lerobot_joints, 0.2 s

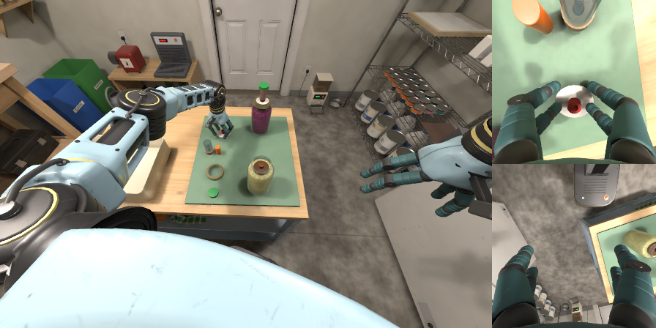R joints -12 132 29 130 -50 74 139, 348 -220 1129, 0 0 -100, 0 100 0, 112, tips 19 -66 131, 19 66 131, -19 66 131, -19 -66 131. L joints 78 30 -106 40 -80 68 95, 599 333 840, 0 0 -100, 8 100 0, 37, tips 19 26 131, 19 -27 131, -19 -27 131, -19 26 131. Torso joints 744. Base. Head 21 57. Camera 119 25 1430, 50 19 -84, 35 -94 0
{"right_j1.pos": -11.6, "right_j2.pos": 132.1, "right_j3.pos": 29.3, "right_j4.pos": 129.5, "right_j5.pos": -49.7, "right_j6.pos": 73.8, "right_j7.pos": 139.1, "right_grip.pos": 100, "right_thumb_x.pos": 18.6, "right_thumb_y.pos": -65.9, "right_thumb_z.pos": 131.2, "right_index_x.pos": 18.6, "right_index_y.pos": 65.7, "right_index_z.pos": 131.2, "right_middle_x.pos": -18.6, "right_middle_y.pos": 65.7, "right_middle_z.pos": 131.2, "right_ring_x.pos": -18.6, "right_ring_y.pos": -65.7, "right_ring_z.pos": 131.2, "left_j1.pos": 77.7, "left_j2.pos": 30.2, "left_j3.pos": -105.7, "left_j4.pos": 39.8, "left_j5.pos": -79.6, "left_j6.pos": 67.8, "left_j7.pos": 94.6, "left_grip.pos": 33, "left_thumb_x.pos": 18.6, "left_thumb_y.pos": 26.3, "left_thumb_z.pos": 131.4, "left_index_x.pos": 18.6, "left_index_y.pos": -26.6, "left_index_z.pos": 131.4, "left_middle_x.pos": -18.6, "left_middle_y.pos": -26.7, "left_middle_z.pos": 131.2, "left_ring_x.pos": -18.6, "left_ring_y.pos": 26.3, "left_ring_z.pos": 130.9, "t1.pos": 744.3, "forward.pos": 0.0, "left.pos": 0.0, "turn_left.pos": 0.0, "pan.pos": 20.6, "tilt.pos": 57.4}

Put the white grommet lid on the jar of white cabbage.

{"right_j1.pos": -11.6, "right_j2.pos": 132.1, "right_j3.pos": 29.3, "right_j4.pos": 129.5, "right_j5.pos": -49.7, "right_j6.pos": 73.8, "right_j7.pos": 139.1, "right_grip.pos": 100, "right_thumb_x.pos": 18.6, "right_thumb_y.pos": -65.8, "right_thumb_z.pos": 131.2, "right_index_x.pos": 18.6, "right_index_y.pos": 65.7, "right_index_z.pos": 131.2, "right_middle_x.pos": -18.6, "right_middle_y.pos": 65.7, "right_middle_z.pos": 131.2, "right_ring_x.pos": -18.6, "right_ring_y.pos": -65.7, "right_ring_z.pos": 131.2, "left_j1.pos": 77.3, "left_j2.pos": 30.1, "left_j3.pos": -105.8, "left_j4.pos": 39.6, "left_j5.pos": -79.7, "left_j6.pos": 67.4, "left_j7.pos": 94.6, "left_grip.pos": 33, "left_thumb_x.pos": 18.6, "left_thumb_y.pos": 26.1, "left_thumb_z.pos": 131.3, "left_index_x.pos": 18.6, "left_index_y.pos": -26.8, "left_index_z.pos": 131.3, "left_middle_x.pos": -18.6, "left_middle_y.pos": -26.8, "left_middle_z.pos": 131.2, "left_ring_x.pos": -18.6, "left_ring_y.pos": 26.4, "left_ring_z.pos": 130.8, "t1.pos": 744.3, "forward.pos": -0.1, "left.pos": -0.1, "turn_left.pos": 0.0, "pan.pos": 20.6, "tilt.pos": 57.4}
